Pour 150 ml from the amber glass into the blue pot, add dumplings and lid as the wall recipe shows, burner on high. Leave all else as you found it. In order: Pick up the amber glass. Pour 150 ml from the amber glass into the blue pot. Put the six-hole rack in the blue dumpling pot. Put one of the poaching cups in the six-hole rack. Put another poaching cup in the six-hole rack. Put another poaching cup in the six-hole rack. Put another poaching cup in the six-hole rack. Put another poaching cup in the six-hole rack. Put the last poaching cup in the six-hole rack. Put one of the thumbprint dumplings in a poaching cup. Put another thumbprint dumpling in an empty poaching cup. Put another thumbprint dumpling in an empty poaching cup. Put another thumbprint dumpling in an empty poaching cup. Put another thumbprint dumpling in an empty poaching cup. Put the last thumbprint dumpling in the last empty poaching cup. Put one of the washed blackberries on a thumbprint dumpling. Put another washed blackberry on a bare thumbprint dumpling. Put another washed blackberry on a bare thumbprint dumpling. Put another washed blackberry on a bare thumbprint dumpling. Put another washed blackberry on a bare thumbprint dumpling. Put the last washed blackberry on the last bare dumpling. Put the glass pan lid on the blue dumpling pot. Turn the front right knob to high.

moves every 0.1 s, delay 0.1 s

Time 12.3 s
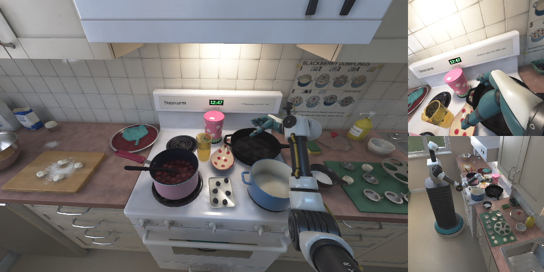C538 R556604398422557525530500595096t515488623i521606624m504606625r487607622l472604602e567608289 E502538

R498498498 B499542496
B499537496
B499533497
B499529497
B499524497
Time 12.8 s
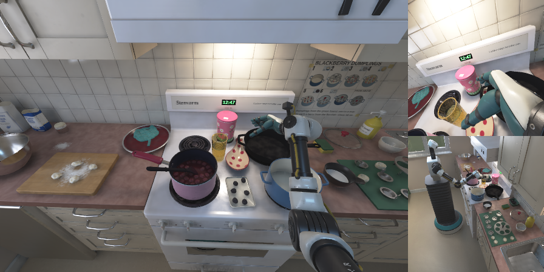C538 R556604397422557525530500595096t515488623i521606624m504606625r487607622l472604602e569608289 E502538

B499519498
B500514499
B500509499
B500505500
hold
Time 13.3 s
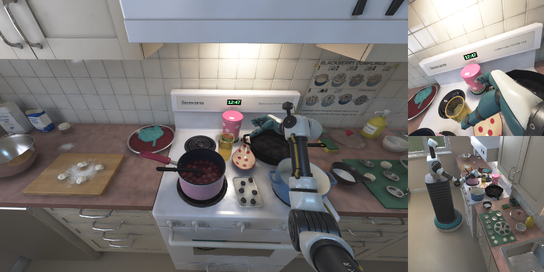C538 R556604397422557525530500595096t515488623i521606624m504606625r487607622l472604602e568608289 E502538

hold
hold
hold
R493507499
R488518500
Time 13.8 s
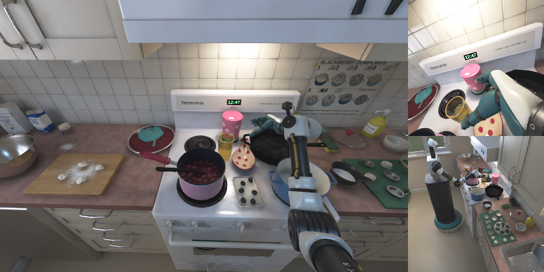C538 R555604398422557525530500595096t515488623i521606624m504606625r487607622l472604602e566608289 E502538

R484529501
R482533501
R483531501
R487523500
R493511499
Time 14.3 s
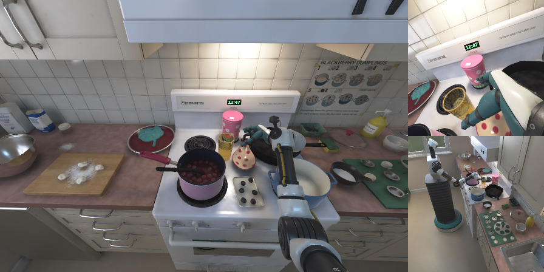C538 R548620398422557524530500596096t515488623i521606624m504606625r487607622l472604602e560613287 E502538

R497503499
hold
hold
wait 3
R498497498
R497496498
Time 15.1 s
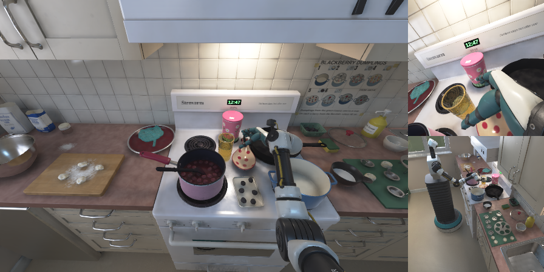C538 R547622399422557525530500595096t515488623i521606624m504606625r487607622l472604602e559613286 E502538

hold
hold
hold
R492507501
R484517504
R474526507
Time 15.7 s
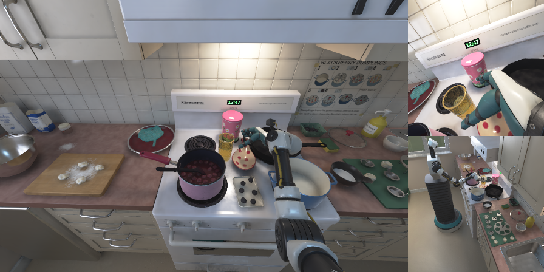C538 R546623399422557525530500595096t515488623i521606624m504606625r487607622l472604602e558614286 E502538

R468529509
R467527509
R470522508
R476514506
R482509504
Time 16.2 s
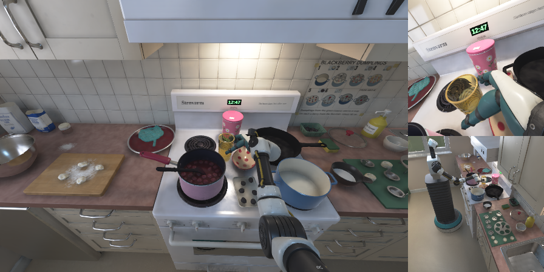C538 R531637403422557524529500596096t515488623i521606624m504606625r487607622l472604602e548613288 E502538

R489503502
hold
hold
Rt500505501i500495501m500494500r500494500l500496502
Rt500512501i500488501m500488500r500488500l500491505
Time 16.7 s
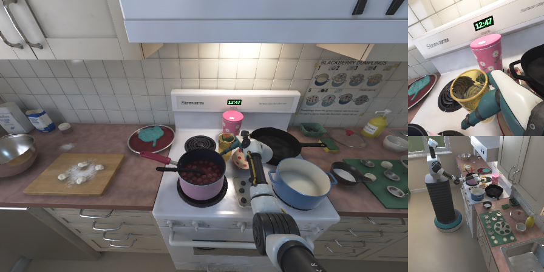C538 R527639405422557525530500595096t515488623i521606624m504606625r487607622l472604602e544612290 E502538

Rt500513501i500486501m500488500r500488500
Rt500513500i500489500m500488500r500488500l501494503
Rt500512500i500489500m500488500r500488500l501491503
Rt500508500i500489500m500488500r500488500l501490502
Rt500504500i500501500m500501500r500497500l500494501
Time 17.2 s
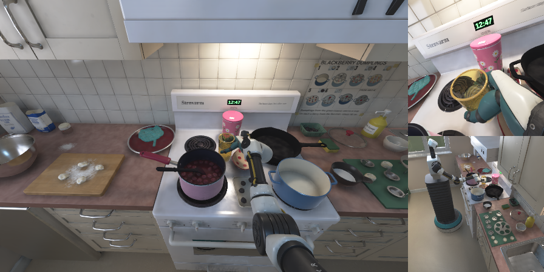C538 R526640405422557525530500595067t515505624i521586626m504587625r488587622l473590609e544612290 E502538

Rt501520499i500496500m500499499r500498500
Rt502536495i500489499m500495499r500497500
Rt502541493i499482499m500491499r500495500
Rt501538493i499481499m500490499
Rt501540491i499478497m500486498l500496500
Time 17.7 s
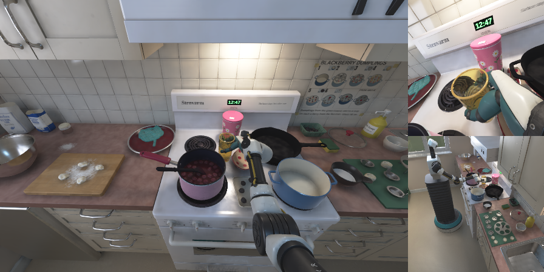C538 R527640405422557525530500595064t516509624i521586625m504588625r487588622l473587609e545612290 E502538

hold
hold
hold
hold
R500484499
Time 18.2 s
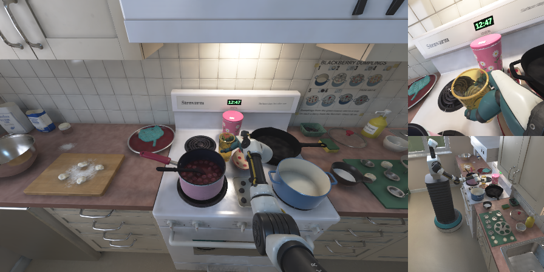C538 R527640405422557525530500595063t516509624i521585625m503588625r487587622l473583609e545612290 E502538

R500469499499500500500
R499452500
R499445499
R500441498501499499500
R503443496
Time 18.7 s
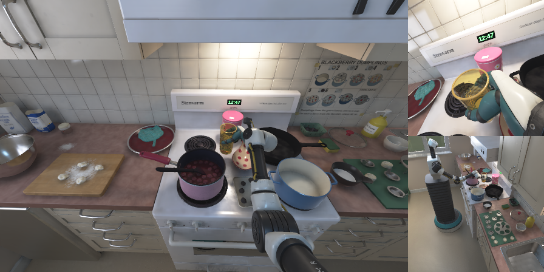C539 R527625405422557524530501595063t515509624i520585625m503588625r487588622l473583609e544611290 E502538

R514453490499497497500
R527462484499496495500
R538476478499495494500
R543488474499494493500
R545494473499493493500
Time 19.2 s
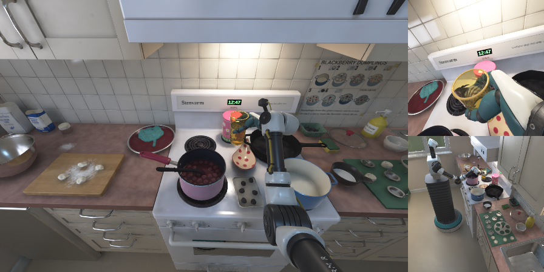C539 R539604397425563519524500597063t515509624i520585625m503588625r487588622l473583609e552608293 E502538

R544494473499493493500
R543494474499493492500
R543495473498494492500
R543496473498494492500
R544496473499494492500
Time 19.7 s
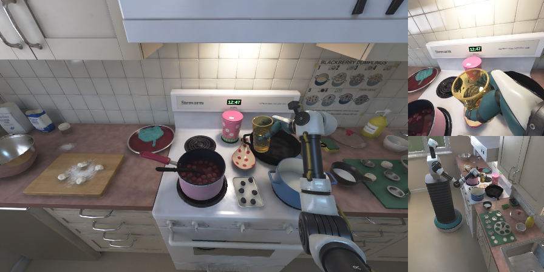C538 R562603384432573509513500599063t515509624i520585625m503588625r487588622l473583609e572607287 E502538

R544496473499494490500
R543497473499495487500
R540498474498497485500
R538500475498498484500
R536502476499498482500
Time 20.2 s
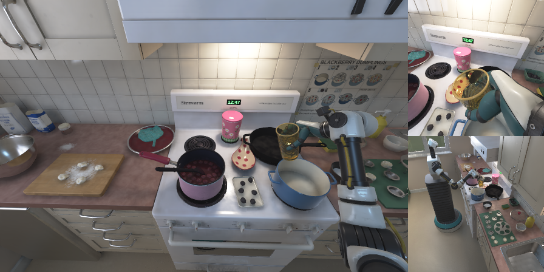C538 R585604371448586502505500600063t515508624i520585625m503588625r487588622l473583609e589603278 E502538

R537504476499498480500
R536503475499499478500
R535504475499500477500
R530504478499500480500t501540491i500479498m501486498r501494499
R525503483499500484500
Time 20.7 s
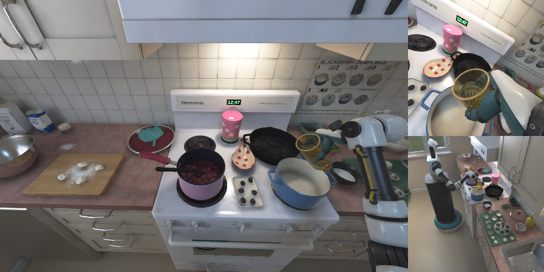C538 R605608358482598500504501600063t515508624i520585625m503588625r487588622l473583609e599602268 E502538

R514500490500500490500
hold
Rt503543489i500478497m500485498l500499500
R498496499
R499496498500500499500
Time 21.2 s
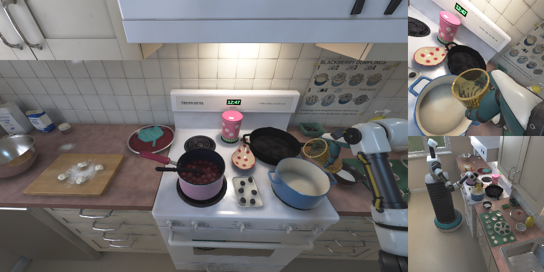C538 R611610355493600500504500600063t515509624i521585625m504588625r487588621l473582609e602603264 E502538

hold
hold
Ri499477497r500494500l500498500
hold
hold
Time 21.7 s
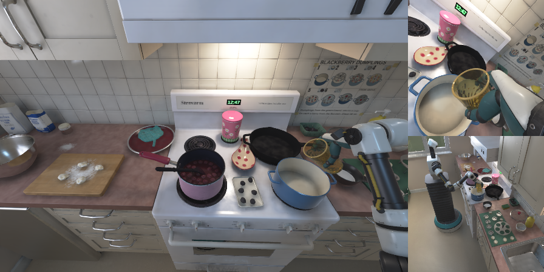C538 R611610355493600500504500600063t516509624i521585625m504588625r487588621l472581609e602603264 E502538

hold
hold
R499496499500500499500
hold
hold
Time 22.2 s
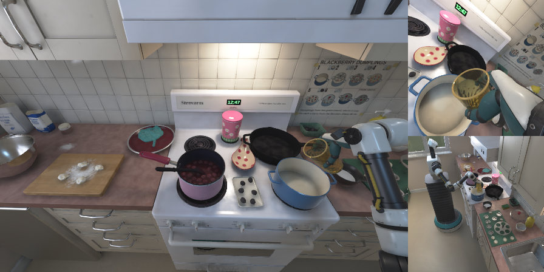C538 R611610355494600500504501600063t516509624i521585625m504588625r487588621l472580609e602603264 E502538

R498496499
hold
hold
hold
hold
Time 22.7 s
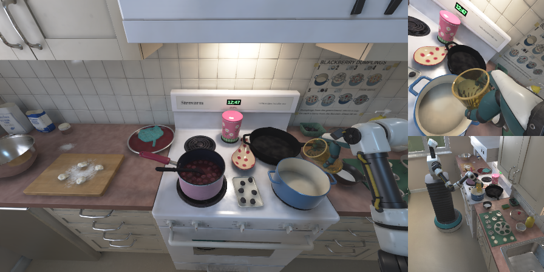C538 R611610355494600500504501600063t516509624i521585625m504588625r487588621l472580609e602603264 E502538

R498500498500500493500
R497504497500500486500
R495505497500500484500
R495503498500500485500
R496503499499500487500
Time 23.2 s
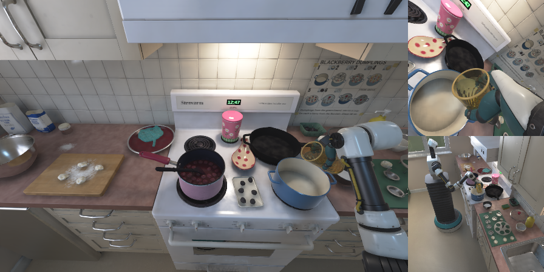C538 R611612355510599500504500600063t516509624i521585625m504588625r487588621l472580609e597607265 E502538

R496503499499500488500
R497503499500500489500
R496502499500500490500
R496501499500500492500
R496500499499500493500
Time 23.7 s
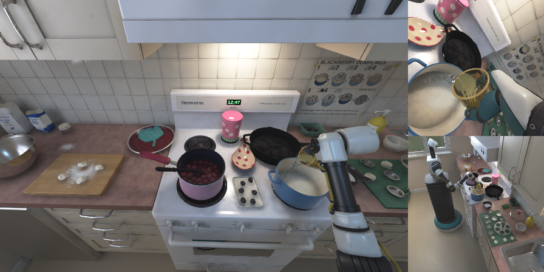C538 R611615355529596499504500600063t516509624i521585625m504588625r487588621l472580609e587614268 E502538

R497500498499500494500
R497500499500499495500
R498499499500500496500
R498498499500500497500
hold
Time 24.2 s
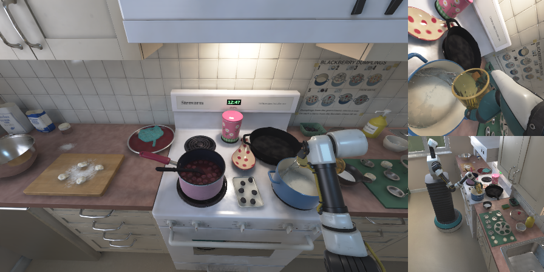C538 R611617355537593498504501600063t516509624i521585625m504588625r487588621l472580609e582617269 E502538

hold
hold
hold
hold
hold
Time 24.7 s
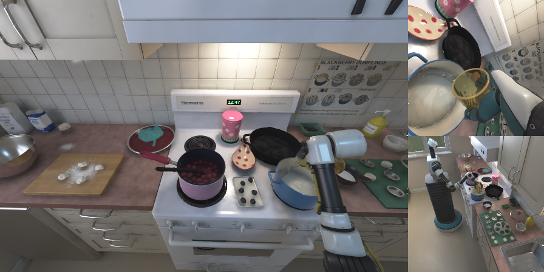C538 R610617355537593498504500600063t516509624i521585625m504588625r487588621l472580609e582617269 E502538

hold
hold
hold
hold
Rt500543489
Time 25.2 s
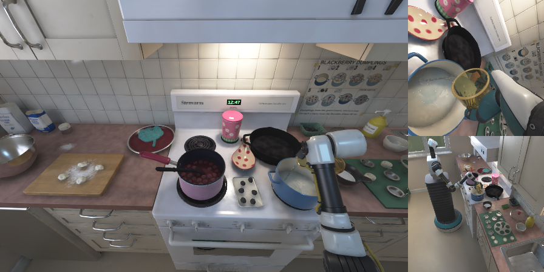C538 R610617355537593498504500600063t516509624i521585625m504588625r487588621l472580609e582617269 E502538

hold
hold
R499496499500500500500
R500492499501500506500
R502488499501500513500
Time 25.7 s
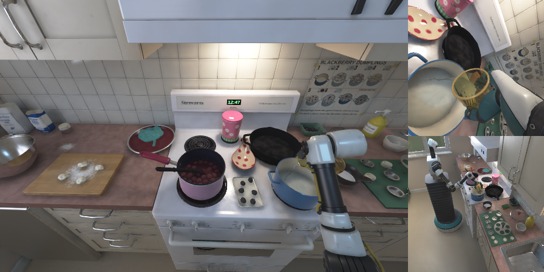C538 R611617355536593498504500600063t516509624i521585625m504588625r487588621l472580609e582617269 E502538

R504484498501500519500
R504483498501500522500
R503483498501500525500
R501485499501500524500
R499489499501500516500
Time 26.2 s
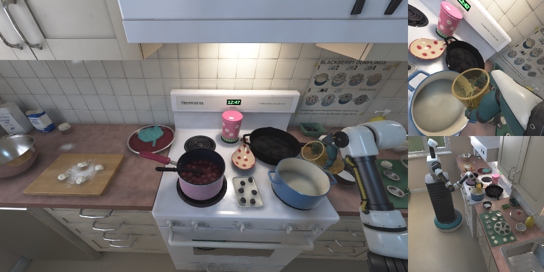C538 R611611355500600500503500600063t516509624i521585625m504588625r487588621l472580609e598606265 E502538

hold
R498496499500500501500
hold
hold
hold
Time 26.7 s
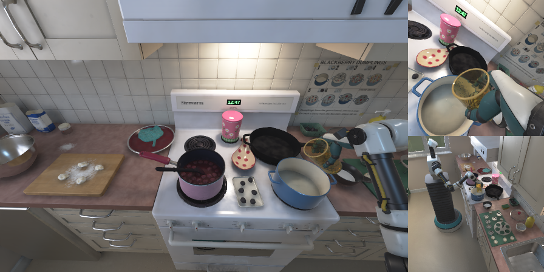C538 R611610355489599500503500600063t515509624i521585625m504588625r487588621l472580609e604602263 E502538

hold
R487494506501501506500
R475491514501501513500
R465489520501500518500
R460488524501500520500
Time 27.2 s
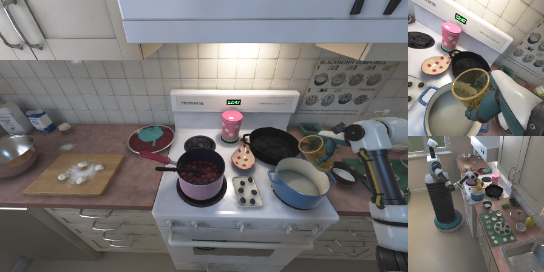C538 R604608359477597501504500600063t515509624i521585625m504588625r487588621l472580609e601602266 E502538

R458488525501500521500
R457489525501501520500
R457491524502502518500
R456493524502503516500
R456495524502504513500
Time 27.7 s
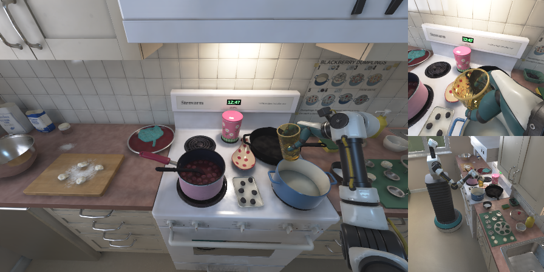C538 R581604372444583503506500600063t515509624i521585625m503588625r487588621l472580609e590603278 E502538

R455496525502505511500
R454497525502506509500
R455498524502506508500t503543489r501494500l500499500
R455499524501506507500
R455498524501506507500
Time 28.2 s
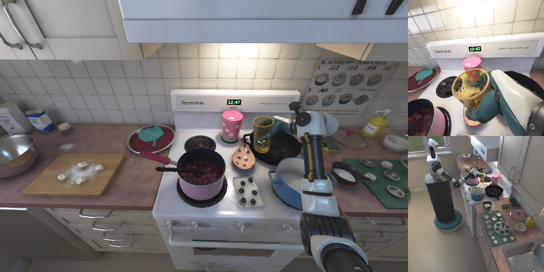C538 R561603385431572510514499599063t514509624i521585625m503588625r487588621l472580609e573608286 E502538

R454498524502506507500
R454500524502506506500
R455502524502506506500t504543489
R456507523502506507500
R465524517501505505500
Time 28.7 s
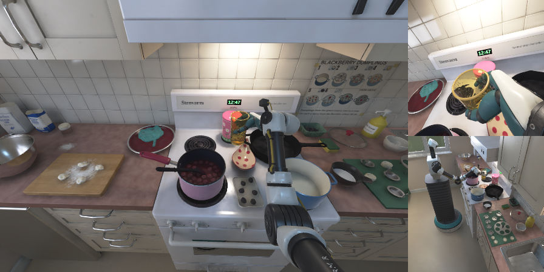C538 R537604399424562519524499597063t514509624i521585625m503588625r487588621l472580609e552607293 E502538

R475540512501504503500
R488551505
R496554500
R500547498
R500537498
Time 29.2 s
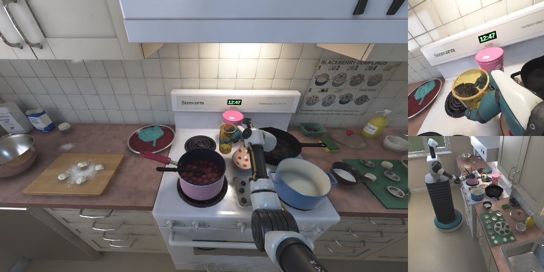C539 R526628405422558524529500596063t515509624i521585625m503588625r487588621l472580609e544610291 E502538

R500525498
R500518498
R500509498
hold
hold
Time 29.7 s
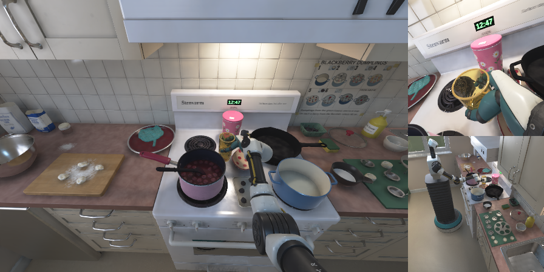C539 R526639405422558524529500596063t515509624i521585625m503588625r487588621l472580609e544612290 E502538

R499496499500501500500
Rt505543489
R499497499
R499498499t502523498i500488500m501492500r500497500
Rt499500500i500499500m500500501r500501500
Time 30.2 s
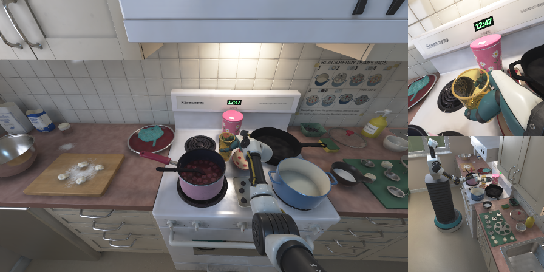C538 R526639405422558525530500595063t516509624i521585625m503588625r487588622l472580609e544612289 E502538

Rt499498500i500502500m500502500r500503500l500503500
Rt499497500i500504500m500504500r500505500l500505500
Rt500490499i500510500m500510499r500510500l500513499
Rt501484500i500518499m500517500r500515500l500517496
Rt501486499i500512500m500510500r500509500
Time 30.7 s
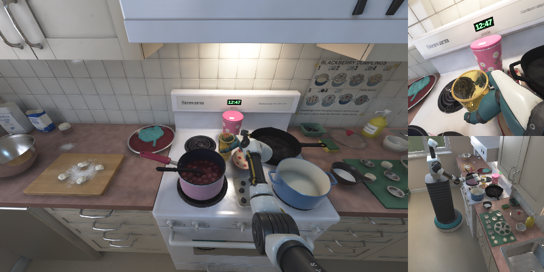C538 R526639405422558525530499595081t515499624i521594625m503596625r487597622l472591609e544612290 E502538

Rt500494500i500504500m501503500l500508496
Rt500501501
hold
R504495497t500498499i500503499m500504500r501504500l500506497
R512489494
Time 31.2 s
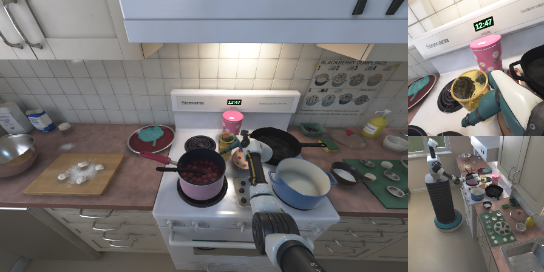C538 R527639405422558525530500595096t515491624i521602625m504603625r487603622l472600605e544612290 E502538

R523480491
R530471489500499500500t500499500
R531463489
R527457490
R523453491
